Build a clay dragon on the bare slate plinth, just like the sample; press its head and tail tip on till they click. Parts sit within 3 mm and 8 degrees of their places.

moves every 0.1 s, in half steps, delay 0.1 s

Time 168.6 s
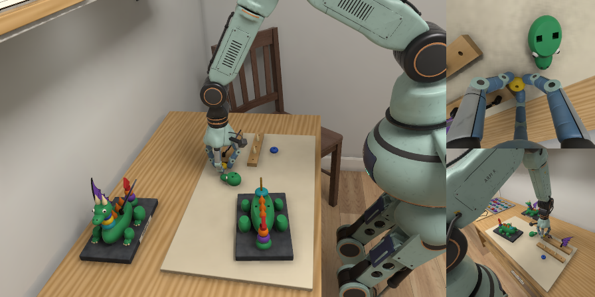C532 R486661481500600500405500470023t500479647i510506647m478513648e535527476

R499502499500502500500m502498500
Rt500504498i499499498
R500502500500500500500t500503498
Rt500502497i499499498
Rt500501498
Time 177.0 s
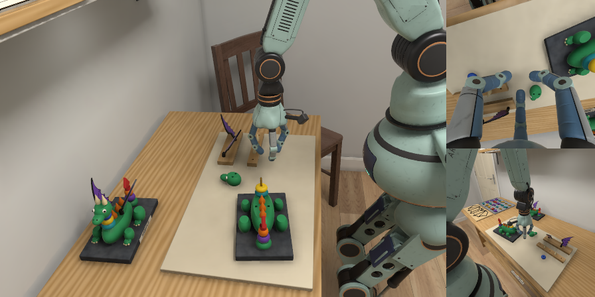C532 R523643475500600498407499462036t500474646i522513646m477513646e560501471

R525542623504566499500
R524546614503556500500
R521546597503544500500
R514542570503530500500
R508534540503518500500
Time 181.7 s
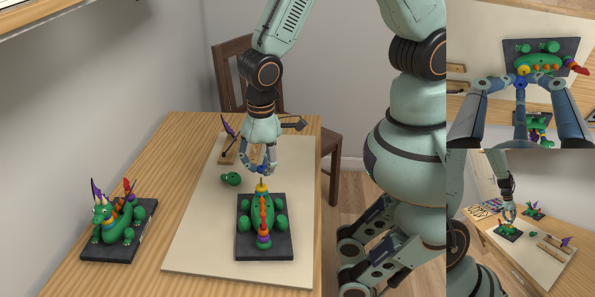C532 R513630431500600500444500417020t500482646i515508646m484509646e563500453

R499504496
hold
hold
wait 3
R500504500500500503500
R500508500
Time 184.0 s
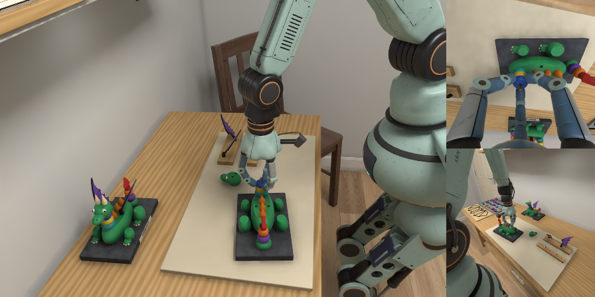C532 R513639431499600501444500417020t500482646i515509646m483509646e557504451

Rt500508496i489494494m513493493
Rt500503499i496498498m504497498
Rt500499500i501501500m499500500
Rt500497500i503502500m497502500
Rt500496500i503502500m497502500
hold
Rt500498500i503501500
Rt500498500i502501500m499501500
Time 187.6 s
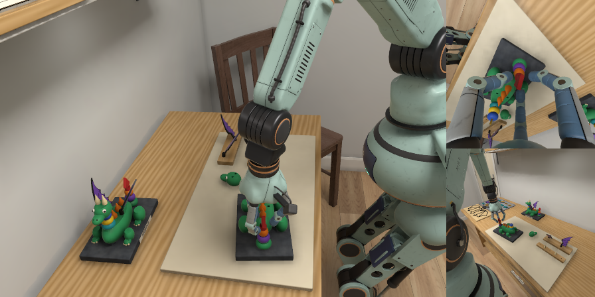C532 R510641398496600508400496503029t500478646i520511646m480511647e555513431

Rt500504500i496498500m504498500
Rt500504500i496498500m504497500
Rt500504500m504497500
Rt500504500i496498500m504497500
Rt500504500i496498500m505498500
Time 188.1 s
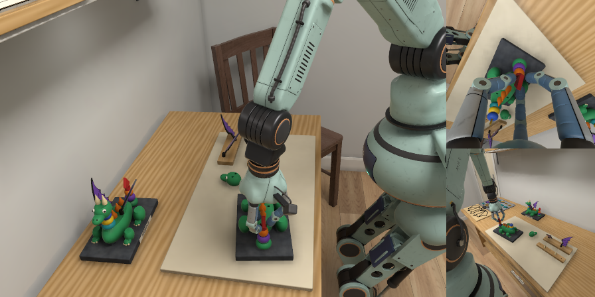C532 R510641398496600508400496503018t500484646i515509646m485508647e555513431

Rt500504501m505498500
Rt500504500i496498500m500500499
Rt500499500i496498500
Rt500505497i495497497m507495496
Rt500516492i484490489m520487488
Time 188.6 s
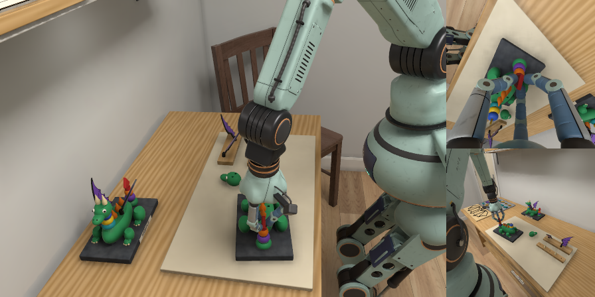C532 R510641398496600508400496503011t500486647i511507647m488508646e555513431

Rt500525485i474484479m530482478
Rt500527482i475483478m527482477
Rt500527482m524482479
Ri478483480m523482480
hold
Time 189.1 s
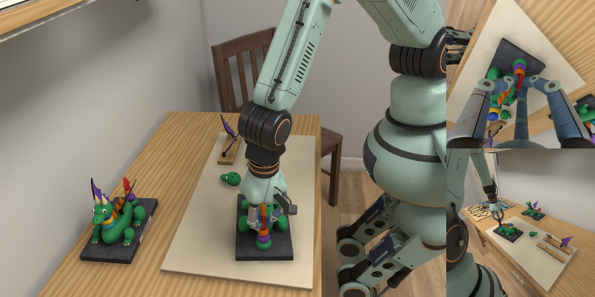C532 R510641398496600508400496503003t500488646i506506644m495506644e555513431

Rm522481479
hold
Ri478482480
hold
Ri479481480m521480480
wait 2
R499496501492506494500
R497492506485510490500
R499492504487506493500i480481480m520479480
R499494501
hold
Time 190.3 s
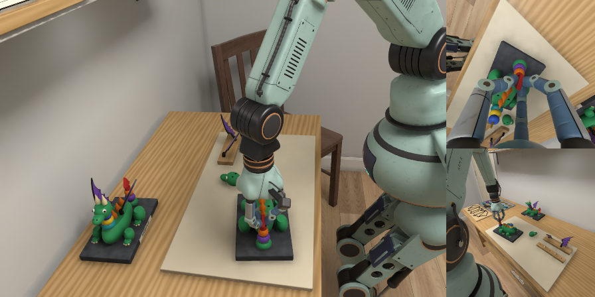C532 R510640399501600500400501507003t500488646i506505644m495506644e554512434

hold
R500494500i480481481m519479481
R500492500
R500492500
hold
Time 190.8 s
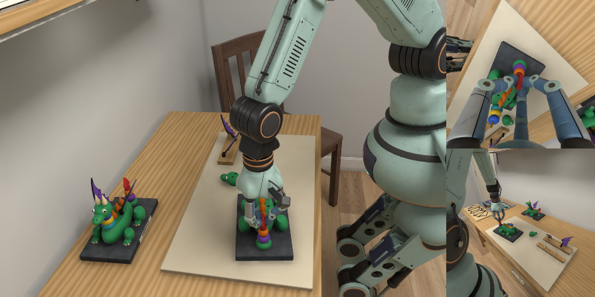C532 R510639399501600500400501507003t500488646i506505644m495505644e554512434

Rt500528481i481480481m518479481
hold
hold
R501494499501502501500i482480482m517478482
R501488499
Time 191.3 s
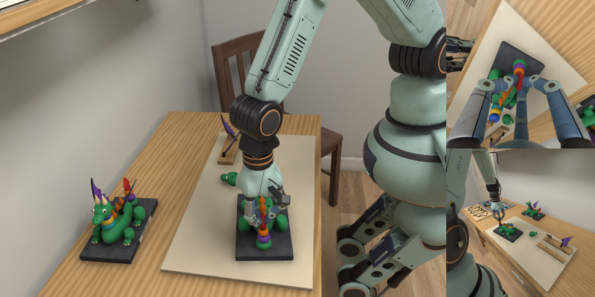C532 R510639399501600501400501508003t500488646i506505644m495505644e555511434

R500490500
hold
Ri483480483m516478483
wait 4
R501502501t500529480i484479483m515477484
hold
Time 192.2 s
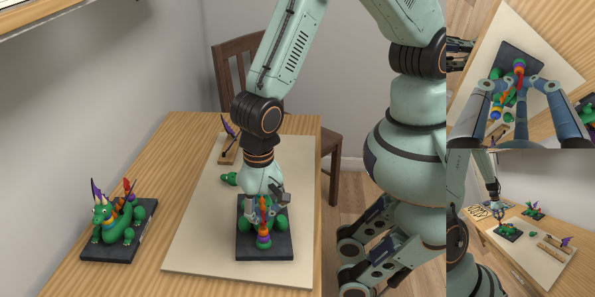C532 R510637399500600501400500508003t500488646i506505644m495505644e555511435

hold
hold
R501504499i485479484m514477484
R501508499500498500500
R500510500
R499510501
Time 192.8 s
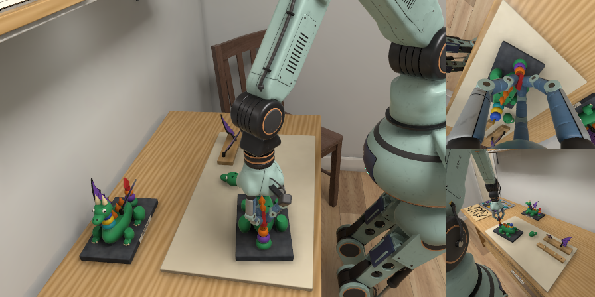C532 R510639399501600501400500507003t500488646i506505644m495505644e555511434

Ri486479484m513477484
hold
Rt500529479m512476485
hold
R503504500
R503508500i487478485m512477485
R503516500
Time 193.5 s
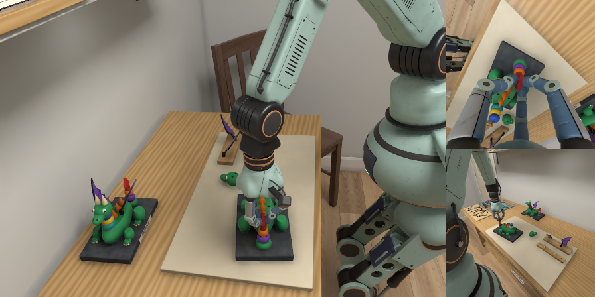C532 R510640399500600501400500507003t500488646i506505644m495505644e554512434

R503520500
R503522500
R503520500
Rt500526484i475485478m526483476
hold
hold
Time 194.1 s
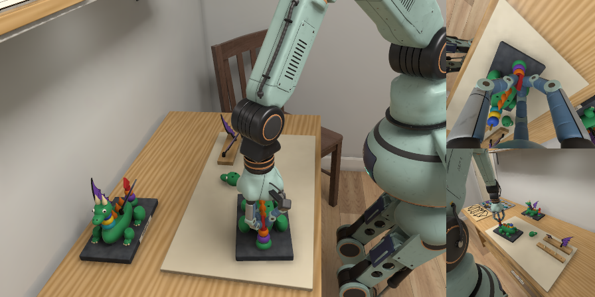C532 R510641399500600500400500507002t500488645i506506643m496506644e553513433

hold
R501502501
R501494501
hold
hold
R500496500
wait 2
Rt500514493i487491491m514490490
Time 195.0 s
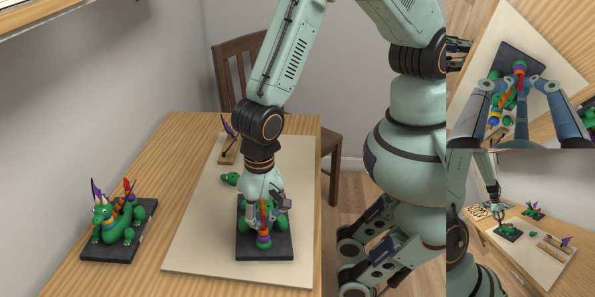C532 R510641399500600501400500507002t500488646i506506644m496506644e554513434

Rt500501500i499500500m501500500
Rt500498500i502501500m498501500
Rt500496499i503502499m497502499
Rt500490499i509504500m489505500
Rt500481500i517508502m479509502
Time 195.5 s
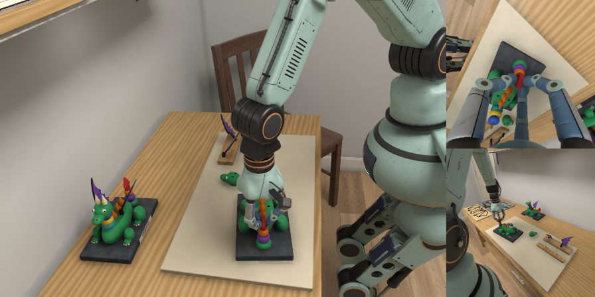C532 R510641399500600501400500507013t500482646i511508644m491509644e554512434

Rt500486501i516507503
Rm488504501
hold
Ri503501500m498500500
R500492500
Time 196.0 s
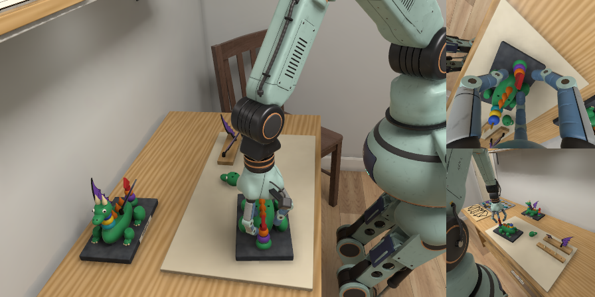C532 R510641399500600501400500507047t500468647i526515647m473516646e554512434

R500480500
R500468500
R499462501
R497464517499504499500
R492472541497508497500
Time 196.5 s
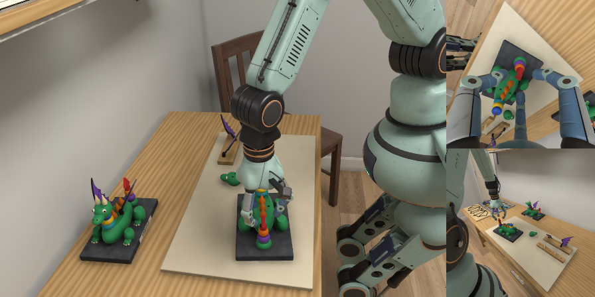C532 R510632401501600500400501509048t500468647i528516646m473516646e557508437

R486480572496514496500
R479486599493520493500
R475492618493528490500
R474496623493532487500
R475498624492534486500
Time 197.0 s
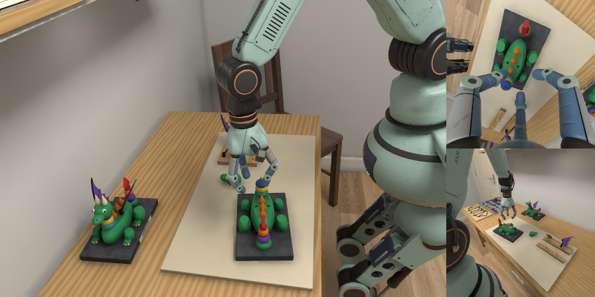C532 R505629427508599493405509529048t500468647i528516646m473516646e556504452

R477500623492536483500
R475502624493540482500
R474504625495540480500
R475506624496540479500
R475508624495542477500
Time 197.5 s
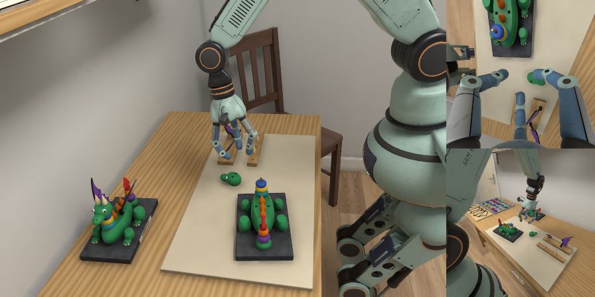C532 R498629461520596480425528559048t500468647i528516646m473516646e549510470

R477508623496540476500
R477510623499538476500
R475512624499536476500
R477512623499534476500
R478514624500532477500
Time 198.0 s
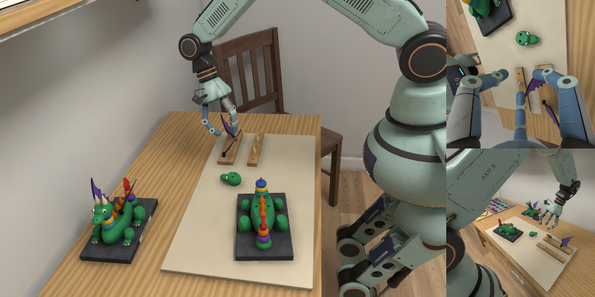C532 R492632498533588466462545581048t500468647i528516646m473516646e539527490

R478516621500528477500
R480518614502524479500
R483522603502518484500
R490522576502512490500
R498522547502508493500
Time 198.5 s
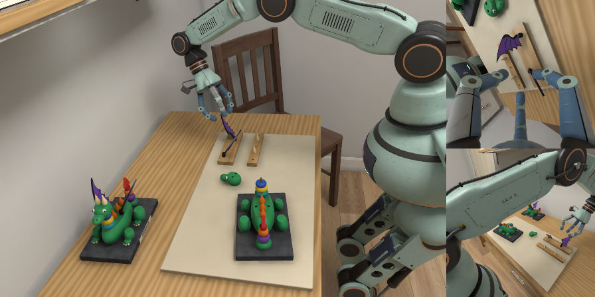C532 R488636523539583460484549586048t500468647i528516646m473516646e534553508

R500516523
R500508508
hold
R499500499
hold
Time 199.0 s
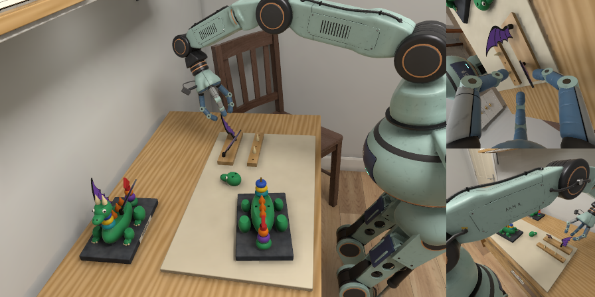C532 R488638526540583460486549586048t500468647i528516646m473516646e534558510

hold
hold
R506510500496504496500
R510522499492504494500
R511528495493502496500
R514526489497502497500
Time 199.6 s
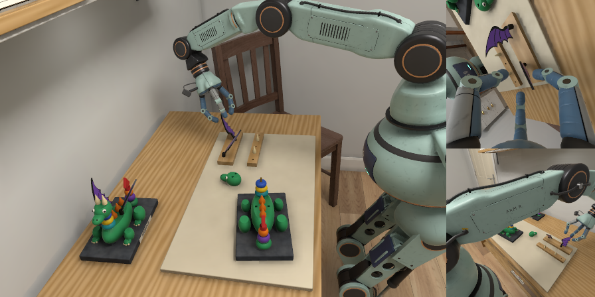C532 R489641526541580456489552585048t500468647i528516646m473516646e534562511

R517530483
R517532483
R513528485
R510520487
hold
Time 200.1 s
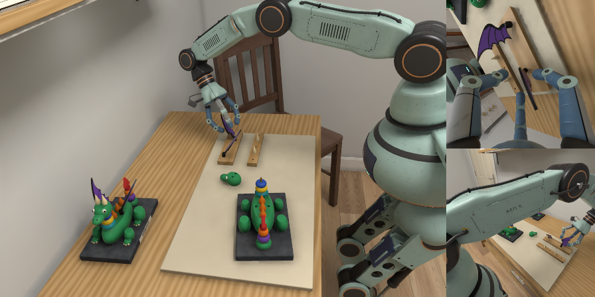C532 R494649521542579455490553584048t500468647i528516646m473516646e534559510

R501502499
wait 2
Rt500505500i496498500m504498500
hold
Rt500505500i496498500
Rt500505500i496498500m504498500
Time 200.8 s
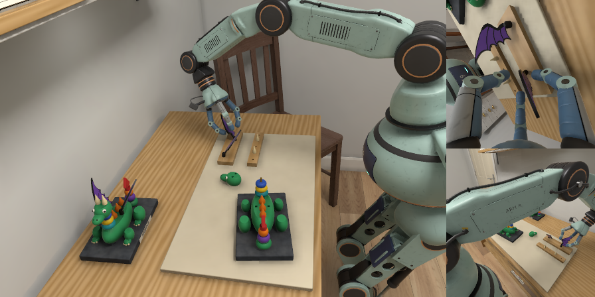C532 R494649521541579455490553584039t500473647i524514646m476514646e534559510

Rt500505500i496498500m504498500
Rt500505500i496498500m504498500
Rt500505500i496498500m504498500
Rt500505500i496498500m504498500
Rt500505500i496497500m504498500
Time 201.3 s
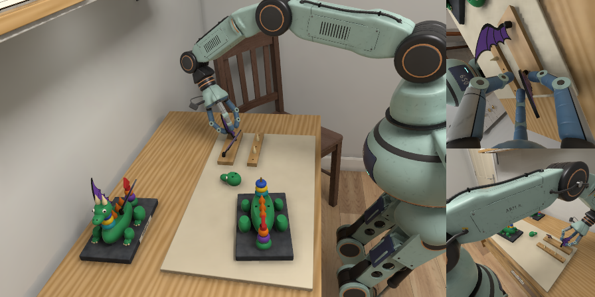C532 R494649521541579455490553584025t500481647i519511647m482511646e534559510

Rt500505500i496497500m504498500
Rt500505500i496497500m504498500
Rt500505500i495498500m504497500
Rt500505500i495498500m504497500
R501500499t500505500i495497500m504497500
